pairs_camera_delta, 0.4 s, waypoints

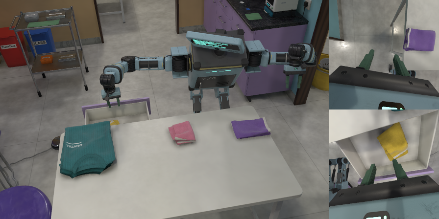R -319 -30 2019, 8 70 71, -98 17 -5, 47. L 748 -137 1862, 3 94 33, -100 2 5, 55. Base. Camera 2172, -5 -76 -65

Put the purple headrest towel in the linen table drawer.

R: position x=+49 y=-44 z=-9 rotation rx=+15.1 ry=-4.4 rz=+2.9 grip=+5 | L: position x=+0 y=+0 z=+0 rotation rx=+0.0 ry=+0.0 rz=-0.1 | base forward=+0 left=+0 turn_left=+0.0
